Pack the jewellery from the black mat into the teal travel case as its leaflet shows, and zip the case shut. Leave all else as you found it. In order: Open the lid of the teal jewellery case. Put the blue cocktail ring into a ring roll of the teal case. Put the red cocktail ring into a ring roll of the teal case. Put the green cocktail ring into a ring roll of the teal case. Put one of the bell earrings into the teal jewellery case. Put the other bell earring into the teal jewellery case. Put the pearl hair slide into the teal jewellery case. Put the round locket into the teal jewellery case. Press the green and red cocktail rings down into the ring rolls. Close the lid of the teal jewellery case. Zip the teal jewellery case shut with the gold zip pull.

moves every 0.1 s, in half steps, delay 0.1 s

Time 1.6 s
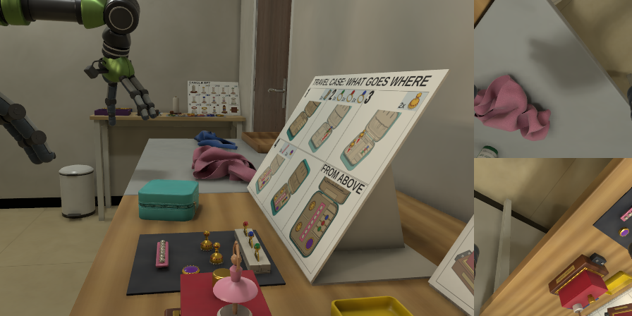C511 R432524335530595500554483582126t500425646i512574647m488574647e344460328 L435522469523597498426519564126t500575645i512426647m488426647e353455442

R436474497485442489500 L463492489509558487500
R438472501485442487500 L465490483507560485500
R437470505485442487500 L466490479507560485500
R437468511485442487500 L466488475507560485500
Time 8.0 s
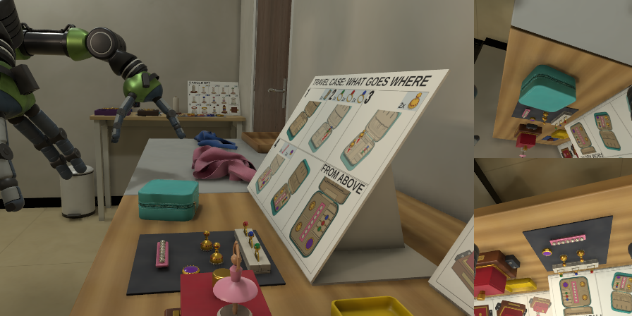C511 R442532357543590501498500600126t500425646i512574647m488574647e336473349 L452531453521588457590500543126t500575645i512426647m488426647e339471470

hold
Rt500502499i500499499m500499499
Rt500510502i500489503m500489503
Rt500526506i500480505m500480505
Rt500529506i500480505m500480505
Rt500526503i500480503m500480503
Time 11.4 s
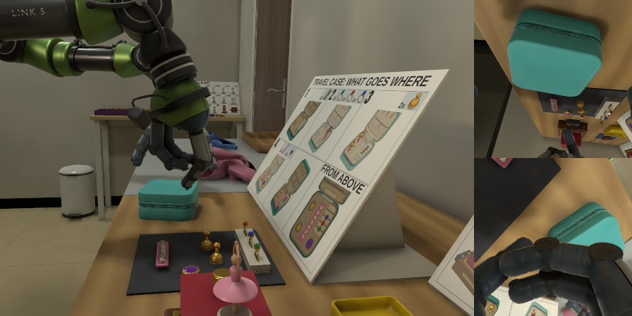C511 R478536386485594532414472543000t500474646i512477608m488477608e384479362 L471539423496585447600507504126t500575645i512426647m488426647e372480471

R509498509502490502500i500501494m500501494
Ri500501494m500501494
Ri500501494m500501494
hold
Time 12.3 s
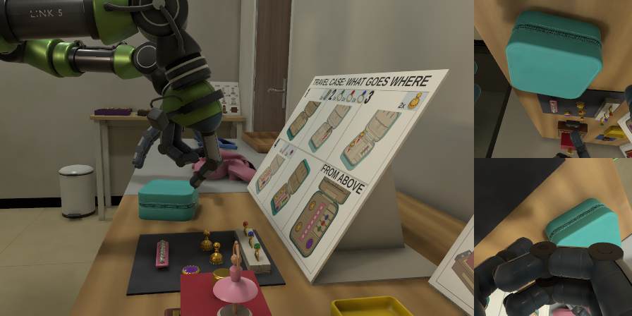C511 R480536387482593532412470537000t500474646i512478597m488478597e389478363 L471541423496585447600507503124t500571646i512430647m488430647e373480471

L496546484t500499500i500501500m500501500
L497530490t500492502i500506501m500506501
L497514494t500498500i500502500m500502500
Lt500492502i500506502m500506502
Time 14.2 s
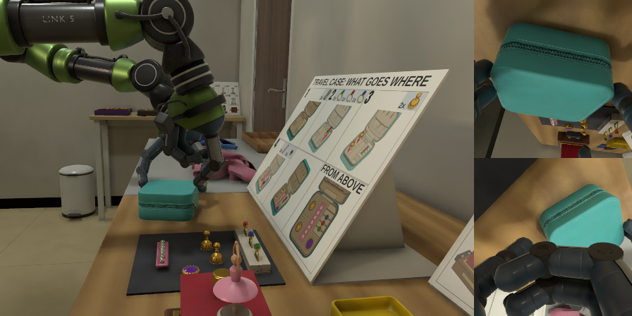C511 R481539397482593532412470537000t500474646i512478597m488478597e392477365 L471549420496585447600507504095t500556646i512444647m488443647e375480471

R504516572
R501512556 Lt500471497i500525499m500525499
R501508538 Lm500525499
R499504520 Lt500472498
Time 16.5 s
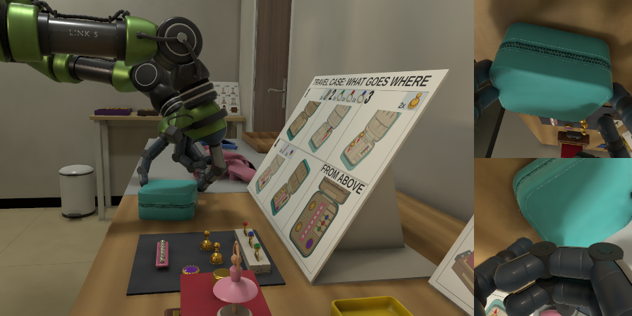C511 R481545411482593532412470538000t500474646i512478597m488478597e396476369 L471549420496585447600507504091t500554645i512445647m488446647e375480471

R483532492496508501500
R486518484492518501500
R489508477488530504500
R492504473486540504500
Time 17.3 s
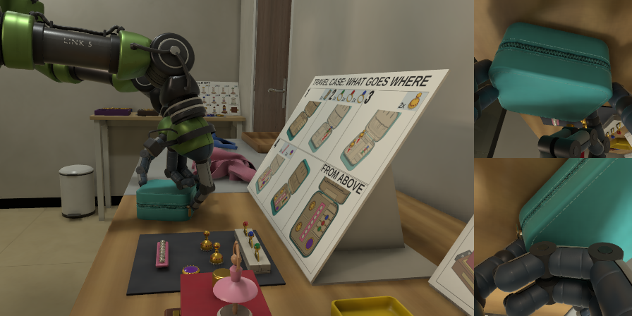C511 R478551406488595527428473564000t500473646i512478597m488478597e394476370 L471550420495585447600507502091t500553645i512444647m488445647e375480470

R483500492490556503500t500503500
R479500497494556503500 L502498500
R476502499496556503500
R472500502498556500500t500504499
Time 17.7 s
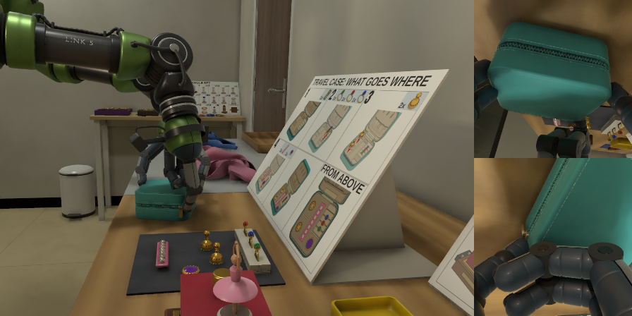C511 R476552404497597525457476587000t500472646i512478597m488478597e393476370 L470550420495585447600507502091t500553646i512444647m488444646e375480471

R470500504500556498500
R469500506502556498500t500503499
R469498506504556497500
R468498504508556499500
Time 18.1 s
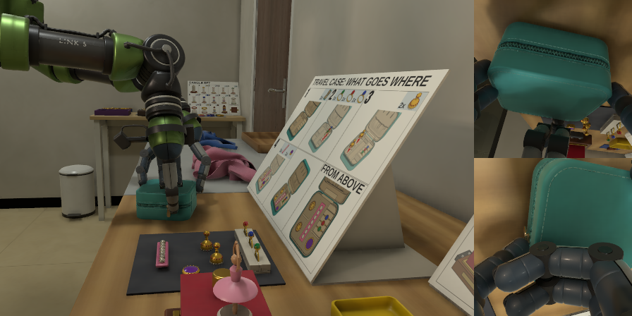C511 R472552405506597524487477596000t500471646i512478597m488478597e390477370 L471550420495585447600507502091t500553646i512444647m488445646e375480470

R468496502510556499500
R468496500514554502500
R469496498517554504500t500503500
R471496498521554503500
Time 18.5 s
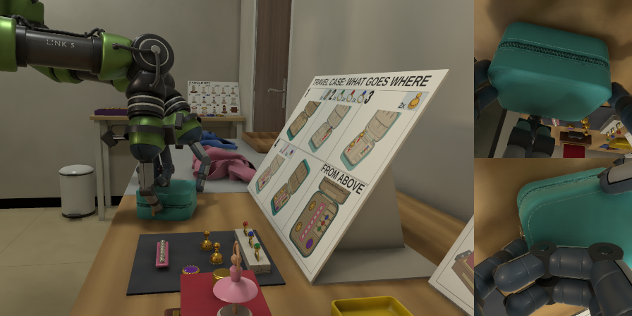C511 R467551405515595526518471594000t500471646i512478597m488478597e386478368 L471549420495585447600507502091t500553646i512444647m488445646e375480470

R472496500523552503500
R472496502525550505500
R474494505529548506500
R480494513533546508500t500502500
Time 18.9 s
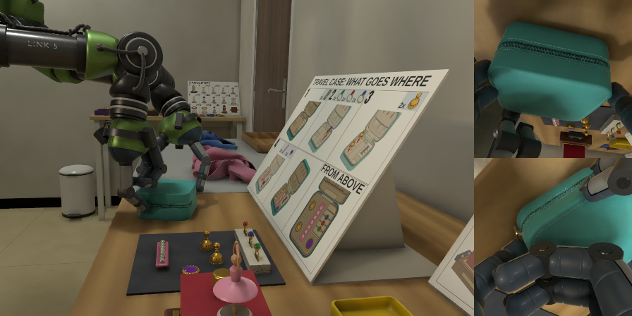C511 R463551405522592532543462582000t500471646i512478597m488478597e382479365 L471549420495585447600507502091t500553646i512444647m488445646e375480470

R484494518536540509500
R492496527536532509500
R498496533533524508500t500504499
R502496534529518508500
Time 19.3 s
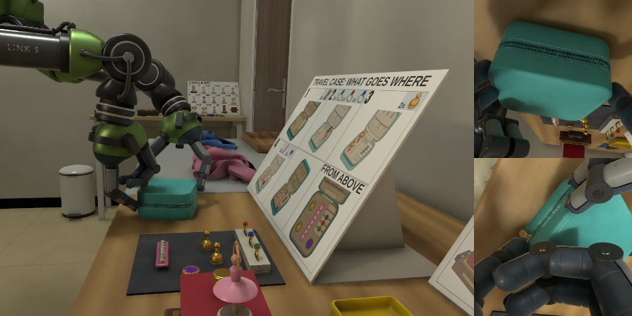C511 R460550408527586544564450558000t500469647i512478597m488478597e377480362 L471549420495585447600507502091t500553645i512444647m488446646e375480470

R504496534525512507500t500503499
R504496532521506505500
R503496526519504504500t500502500
R503498520514502502500
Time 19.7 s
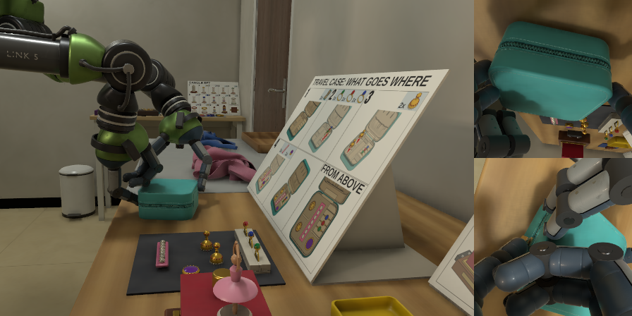C511 R461550413527580553569446547000t500469646i512478597m488478597e378480363 L471549420496585447600507503091t500553645i512444647m488446646e375480470

R502498514
hold
R498498502502500500500
R490496499
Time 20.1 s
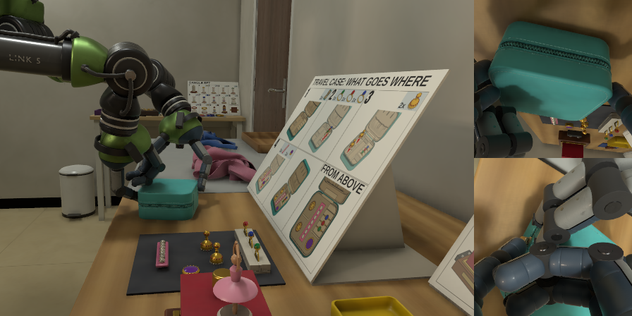C511 R461550416526577558570444543000t500468647i512478597m488478597e379479363 L471549420496585447600507503091t500553645i512444647m488447646e375480470

R481496496498500498500
R481496496 Li500527499m500520500
Lt500474499i500526500m500519501
R496498499 Lt500475499i500525500m500518501
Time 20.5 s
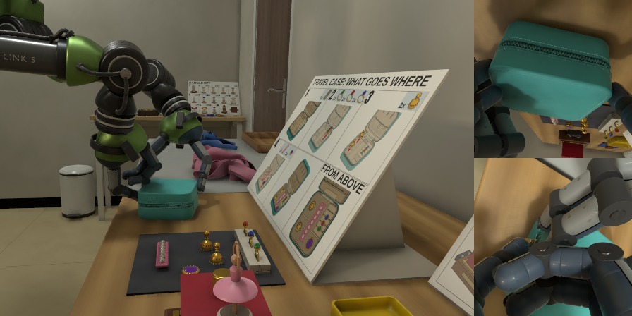C511 R459549416527578557570444544000t500471647i512478597m488478597e377480362 L471549420495584447600507503089t500553645i512444647m488449646e375480470

Li500524499
hold
Li500525499
R498492500 Lt500487501i500513501m500509501
R496480499 Lt500501500i500500501m500501500
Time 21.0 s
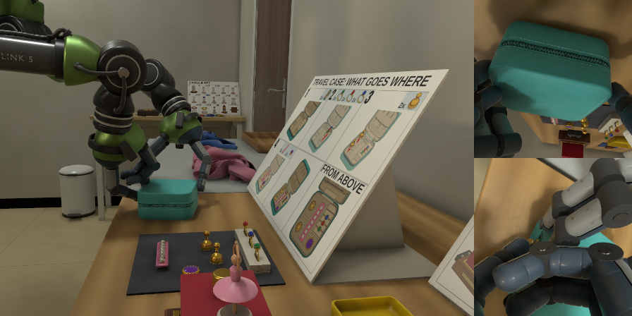C511 R459549416527578557570444544000t500471647i512478597m488478597e377480362 L471549420495584447600507503090t500553645i512444647m488449646e375480470

R496466497498496500500 Lt500502500i500498500m500498500
R495452495494490499500 Lt500502500i500497500m500497500
R501448490485480494500 L496496503t500503500i500497500m500496500
R506454483477466491500 L497486506t500508500i500492500m500489500
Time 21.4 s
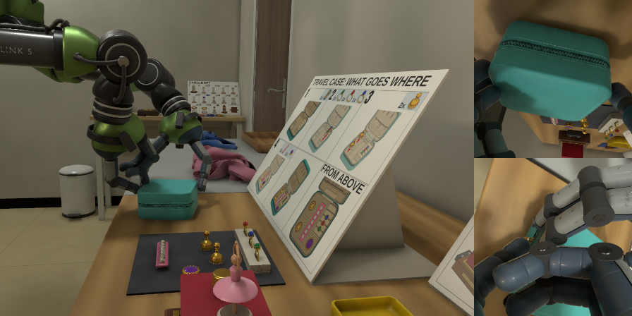C511 R459543415525579556568444547000t500471647i512478597m488478597e376480362 L471549420495585447600507503094t500556645i512441647m488447646e375480470

R511466476468452488500 L496472517502496500500t500510500i500491500m500485500
R515476474462442485500 L497456527502490502500i500495500m500489500
R516484472457438483500 L495450535503480506500i500501500m500496501
R514488470455436484500 L491454540506466511500
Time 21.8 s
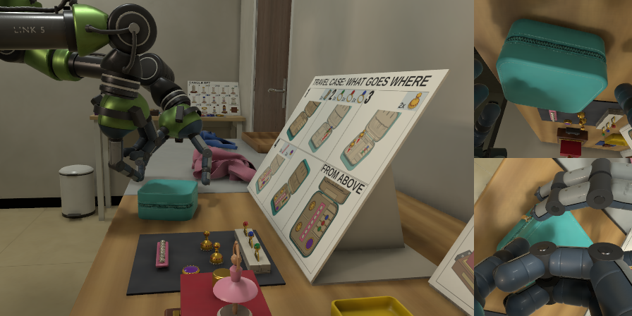C511 R460538411517587546547451574000t500471647i512478597m488478597e380479364 L471544423497585448600508506115t500565646i512433647m488434646e372480471

R514490470457434481500 L489464540508450517500m500502500
R513492474463432481500 L487478538511438521500
R513496478475430477500 L487486536511430525500
R512498484486430474500 L488488534511426525500
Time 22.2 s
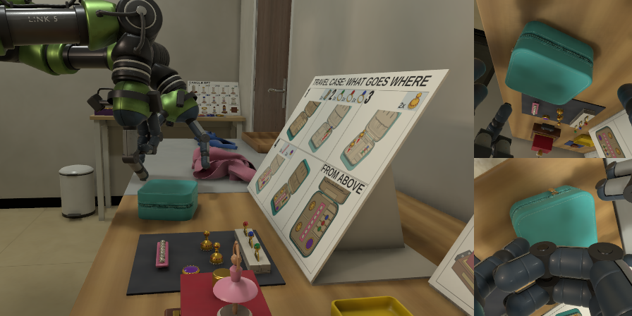C511 R463537406511594532513467594000t500471647i512478597m488478597e382479366 L470539429502587451594515531113t500566645i512436647m488435647e368479472

R511502489496428472500 L490490534511424525500
R509502493505426473500 L488490534513424524500
R509504493508424473500 L488490534514424526500
R509504495510424472500 L488490534514424526500
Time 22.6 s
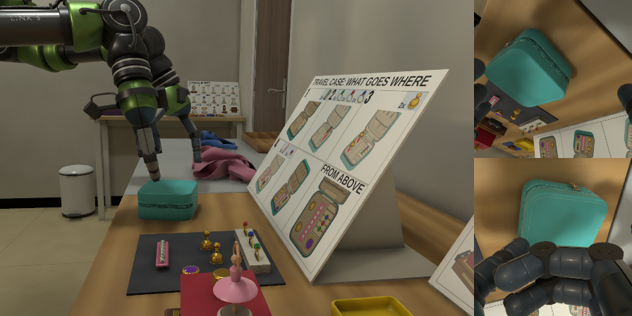C511 R465537404512594533462473589000t500471647i512478597m488478597e374480362 L468537436509591461564525573113t500566645i512436647m488435646e370480472

R510504497510424472500 L490490532510426527500
R512504496510424472500 L488492528506426527500
R512504496513424474500 L488492518498428529500
R511504494513424474500 L485494506488432528500
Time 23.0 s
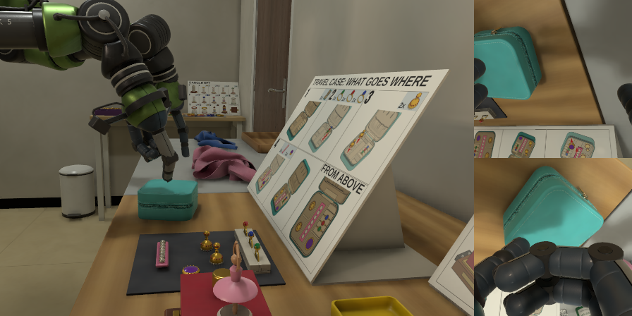C511 R467538404509590542427477564000t500471647i512478597m488478597e369480359 L466536441511595469527527592113t500566645i512436647m488435646e374480471

R509504495511426474500 L485496494475434527500
R509504495511430474500 L482496482467436527500
R510502497509442477500 L481498476461436525500
R508500497508458483500 L480498472459438524500
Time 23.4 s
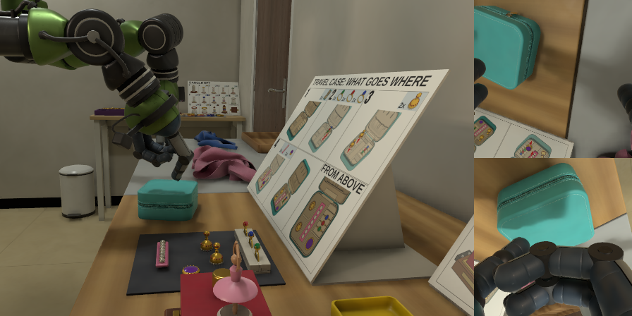C511 R469539403499586551403487520000t500471647i512478597m488478597e369480359 L464535440510591460479541589113t500566645i512436647m488435646e379480469

R506498497504472487500 L480498472458440522500
L482498474460444519500
L483498478466452517500
L488498483473464512500
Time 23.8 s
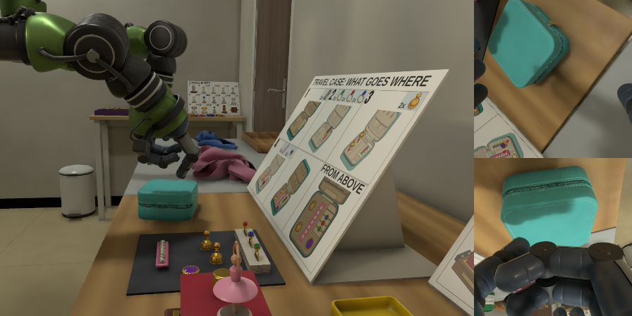C511 R470539403497585553400494504000t500471647i512478597m488478597e370480359 L461535435516581444445554563113t500566645i512436647m488435646e376480470

L490500489483476508500
R498500500
hold
hold
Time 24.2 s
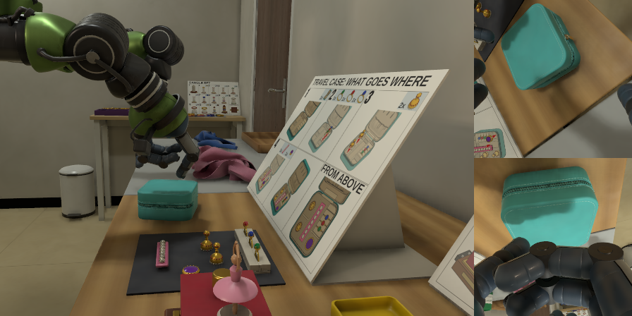C511 R470539403497585553400494503000t500471647i512478597m488478597e370480359 L460535434520576439434557549113t500566645i512436647m488435646e374480470

hold
Rt500498499i500534543m500534543
Rt500489499i500557549m500557549
Rt500481499i500557541m500557541
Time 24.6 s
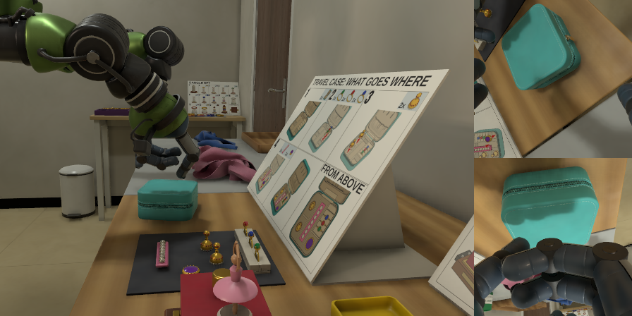C511 R470539403497585553400494504011t500469646i512497631m488497631e370480359 L460535434520576439434557549113t500566645i512436647m488435646e374480470

Rt500475499i500558515m500558515
Rt500475500i500540504m500540504
Rt500474500i500538500m500538500
Rt500481501i500526499m500525499
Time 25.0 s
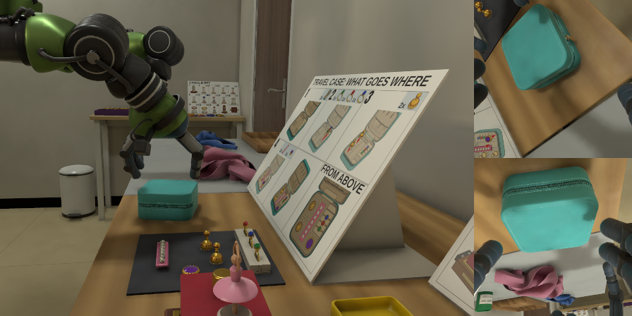C511 R470539403497585553400494504093t500443646i512553648m488553648e370480359 L460535434520576439434557549113t500566645i512436647m488435646e374480470

Ri500515499m500515499
Rt500495500i500506499m500507499 L498498500
Rt500496499m500502500
Lt500484501i500511501m500513502
Lt500472503i500520503m500519503
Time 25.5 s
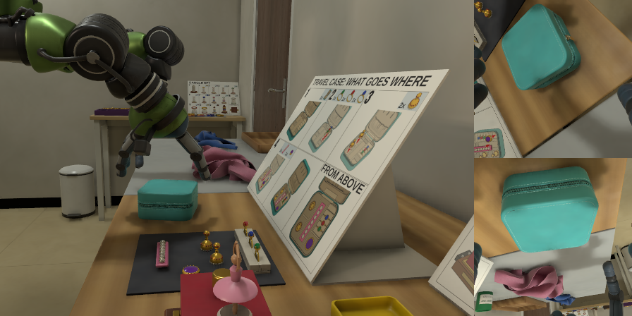C511 R470539403497585553400494504126t500427646i512573647m488574646e370480359 L460535434520576439434557549113t500566645i512436647m488435646e374480470

Lt500472502i500520502m500519502
Lt500472499i500519501m500519501
Li500519499m500519499
Li500519499m500519499
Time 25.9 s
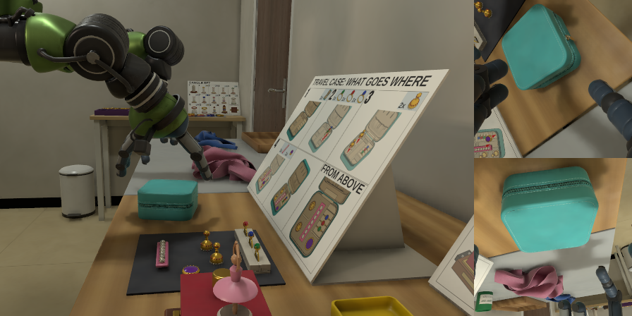C511 R470539403497585553400494504126t500425646i512574646m488574647e370480359 L460535434520576439434557549058t500533647i512458649m488458649e374480470

Li500519497m500519497
Li500518496m500518496
Li500518495m500518495
Li500517494m500517494
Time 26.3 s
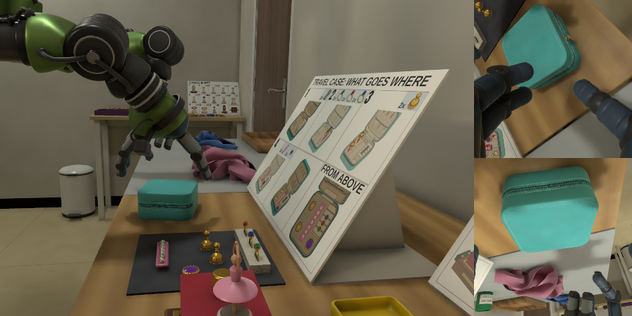C511 R470539403497585553400494504126t500425646i512574646m488574647e370480359 L460535434520576439434557549029t500526646i512480646m488480646e374480470

Li500517493m500517493
Li500516492m500516492
Li500516491m500515491
Li500515490m500515490
